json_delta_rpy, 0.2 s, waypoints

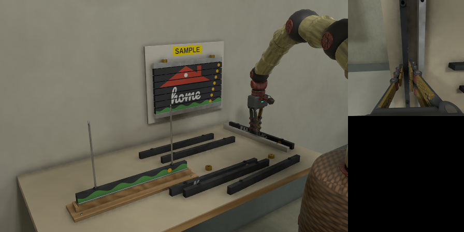R 578 -560 28, 1 0 -100, 34 94 0, 14. Base. Camera 20 820 538, 59 -76 -29, -80 -61 -2

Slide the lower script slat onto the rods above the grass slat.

{"arm": {"position": {"x": -0.1, "y": -0.5, "z": 4.7}, "rotation": {"roll": -0.1, "pitch": -0.1, "yaw": 0.0}, "grip": 0.00}}
